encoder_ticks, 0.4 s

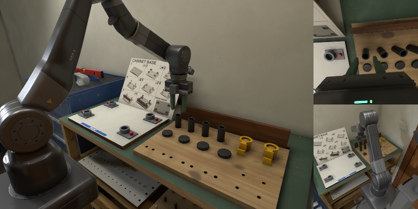R joints 8 42 78 0 59 -11, 584 -140 115, 0 0 -100, 5 -100 0, 43. Torso joints 493. Base. Camera -50 -575 443, 69 61 -37, 65 -76 -4
2140,2529,2939,2050,2725,1924,43,493,0,0,2048

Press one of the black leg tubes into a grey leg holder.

2140,2551,2948,2050,2694,1924,43,493,0,0,2048
